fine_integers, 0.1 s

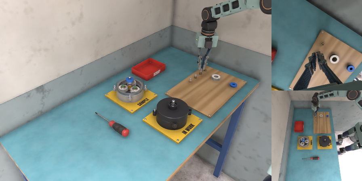R 600 -307 919, 0 0 -100, -70 -71 0, 7. Base. Camera 83 720 1583, 56 -57 -60, -72 -70 -1
59991,-30746,91878,-29033,11973,-74,734,0,0,0

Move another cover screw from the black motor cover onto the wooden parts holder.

59991,-30747,91178,-29024,11985,-53,0,1,1,0
